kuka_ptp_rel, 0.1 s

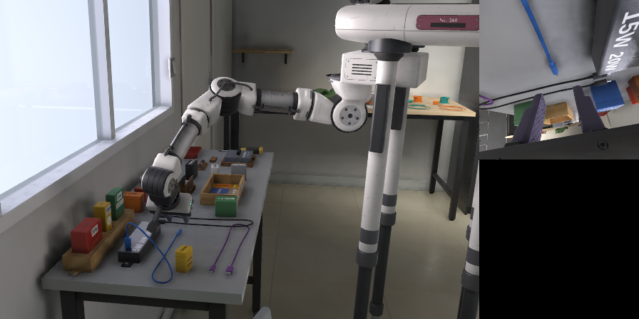R joints -25 100 -123 78 100 -106 -11, 604 351 873, 22 -68 -70, 96 29 1, 37. Torso joints 667. Base. Camera -95 1400 1400, 42 -86 -27, -90 -44 1

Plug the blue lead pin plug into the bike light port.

PTP_REL {A1 0.05, A2 -0.90, A3 -0.20, A4 0.23, A5 -1.15, A6 1.05, A7 0.45}
GRIP(19.8)
